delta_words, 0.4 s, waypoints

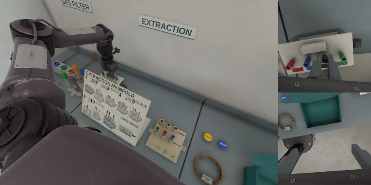R 567 248 -120, 0 100 0, 81 0 -59, 110. L -180 569 582, 1 100 0, 75 -1 -66, 11. Base. Head 36 52. Camera 726, 0 79 61, 100 0 0

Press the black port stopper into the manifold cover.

R right 1 down 1 near 2 tipaway 0 L left 2 down 15 near 2 tipaway 0 close 11 B500500500 E500500
